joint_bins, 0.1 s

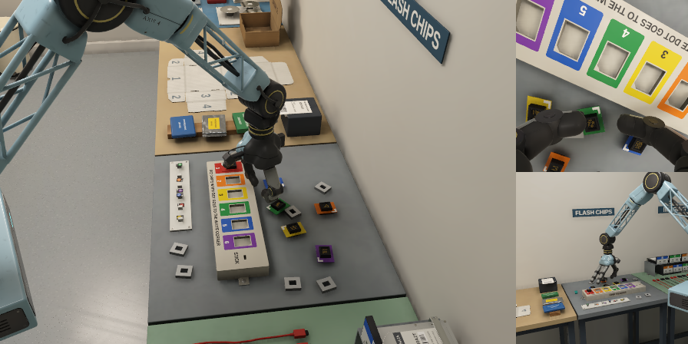R joints 2 38 10 100 -9 42 -80, 740 59 79, 0 0 -100, -2 100 0, 33, tips 0 -29 158, 30 124 157, 0 27 160, -30 124 157. Torso joints 512. Camera 258 -768 899, 39 68 -62, 87 -49 1

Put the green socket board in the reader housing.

123 130 120 123 136 131 155 56 128 128 128 128 128 128 128 128 128 128 128 128 128
